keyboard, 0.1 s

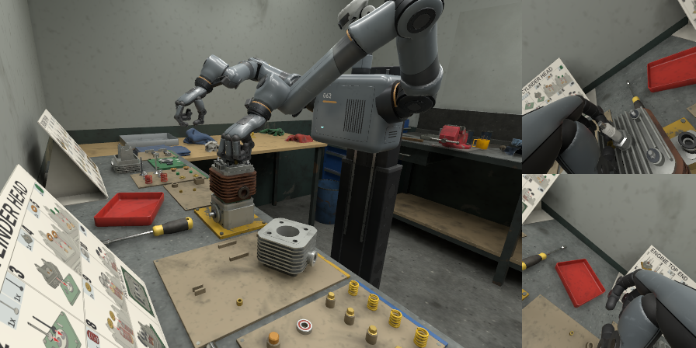R -238 143 987, 0 100 0, -83 0 -56, 9, tips 17 28 107, 26 64 109, 6 43 74, -13 40 67. L -59 204 740, 0 100 0, 74 0 67, 0, tips 17 -34 107, 25 -56 109, 6 -44 69, -13 -41 62. Base. Camera 379, 1 29 96, 100 -4 0

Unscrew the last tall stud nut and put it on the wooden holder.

L> r1
